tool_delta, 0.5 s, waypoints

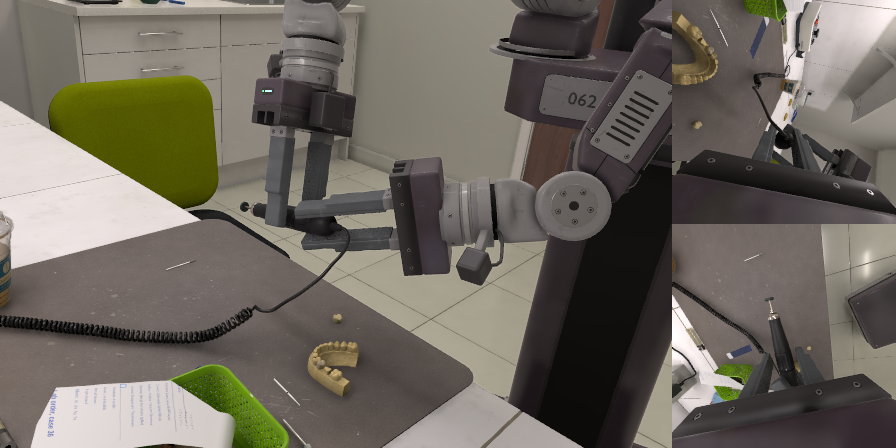R -29 268 598, -6 94 -33, 71 27 65, 40. L -8 264 569, -94 25 22, -25 -97 2, 26. Camera 393, 3 42 91, 100 -7 0

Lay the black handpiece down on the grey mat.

R500501500501500500460 L500501499500500500474
